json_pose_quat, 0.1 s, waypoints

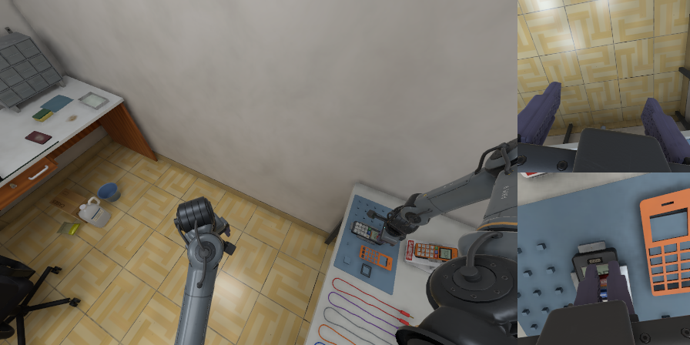R 85 -623 848, -3 -12 -99, -31 94 -11, 12. L 456 -81 1074, 0 0 -100, 0 -100 0, 94. Base. Camera 213 -49 1731, 43 -39 -82, -68 -74 0
{"right": {"position": [0.085, -0.623, 0.848], "rotation": [0.027, 0.158, -0.985, 0.059], "gripper": 0.012}, "left": {"position": [0.456, -0.081, 1.074], "rotation": [0.000, -1.000, 0.000, 0.000], "gripper": 0.094}, "base": [0.000, 0.000, 0.000]}

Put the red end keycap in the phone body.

{"right": {"position": [0.115, -0.607, 0.842], "rotation": [0.045, 0.178, -0.979, 0.094], "gripper": 0.009}}
